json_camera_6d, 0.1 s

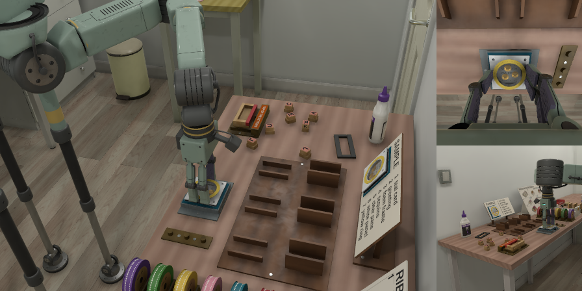R -28 85 978, 7 79 61, -32 59 -74, 63. Base. Camera 1391, -7 -79 -61
{"arm": {"position": [-0.028, 0.085, 0.978], "rotation": [0.944, 0.146, -0.295, -0.322, 0.593, -0.738], "gripper": 0.063}, "base": [0.000, 0.000, 0.000]}

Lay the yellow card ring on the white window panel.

{"arm": {"position": [-0.028, 0.086, 0.978], "rotation": [0.944, 0.145, -0.295, -0.322, 0.593, -0.738], "gripper": 0.068}, "base": [0.000, 0.000, 0.000]}
